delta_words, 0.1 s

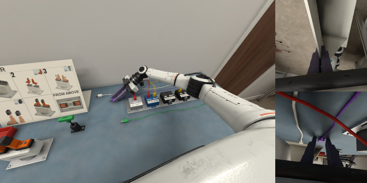R -153 467 389, -75 57 -34, 41 0 -91, 28. L -561 525 -341, 53 85 -3, -37 27 89, 3. Base. Head -20 46. Camera 1334, 0 72 70, 100 0 0

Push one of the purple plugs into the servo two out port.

R down 2 tipaway 0 close 28 L up 1 tipaway 0 close 2 B500500500 E501500
